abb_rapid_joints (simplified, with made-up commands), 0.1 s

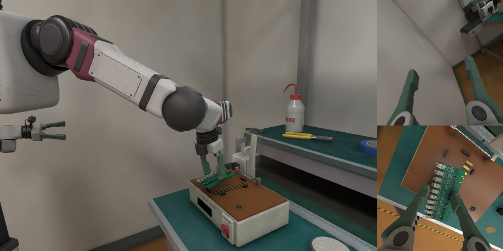R joints -8 61 90 -125 73 28, 335 -462 142, 17 -11 -98, -48 -88 1, 47. L joints -1 34 68 -48 57 -133, 466 305 233, 72 -69 -11, -67 -63 -40, 100. Torso joints 850. Camera -342 -609 458, 93 31 -22, 31 -95 -5
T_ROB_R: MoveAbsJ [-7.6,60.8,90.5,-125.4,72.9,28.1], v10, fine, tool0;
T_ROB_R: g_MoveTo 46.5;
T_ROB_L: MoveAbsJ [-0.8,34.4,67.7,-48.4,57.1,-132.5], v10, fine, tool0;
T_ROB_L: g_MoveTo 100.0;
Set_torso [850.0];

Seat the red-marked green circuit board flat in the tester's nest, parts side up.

T_ROB_R: MoveAbsJ [-4.3,59.7,86.9,-127.8,74.9,35.1], v150, fine, tool0;
T_ROB_R: g_MoveTo 43.6;
